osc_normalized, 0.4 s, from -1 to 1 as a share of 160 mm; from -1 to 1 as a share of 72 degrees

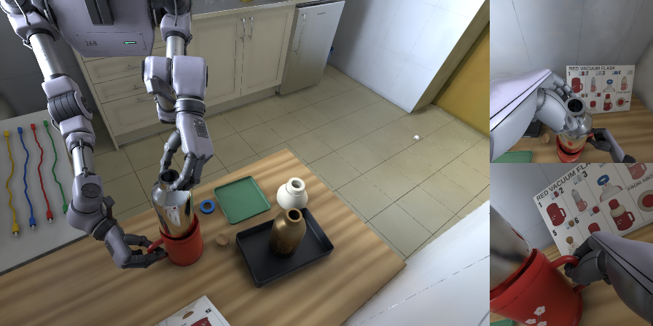R 712 115 87, 3 91 -42, 100 -4 -1, 0, tips 16 46 123, 21 53 126, 5 46 124, -12 43 56, -28 41 50. L 671 184 342, 31 -53 -79, -86 -50 0, 36, tips 16 -21 124, 23 -72 125, 5 -71 125, -12 -43 55, -28 -41 51. Base. Camera 1031 241 776, -65 18 -74, 19 98 7

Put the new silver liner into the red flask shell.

[0.000, 0.000, 0.000, 0.000, 0.000, 0.000, 1.00, 0.000, -0.025, 0.012, 0.000, 0.012, 0.006, 0.000, 0.015, 0.000, 0.000, 0.000, 0.000, 0.000, 0.000, 0.000, -0.001, 0.000, -0.226, 0.004, 0.006, 0.000, 0.57, 0.000, 0.000, 0.000, 0.000, 0.000, 0.000, 0.000, 0.000, 0.000, 0.000, 0.000, 0.000, 0.000, 0.000, 0.000, 0.000, 0.000, 0.000]
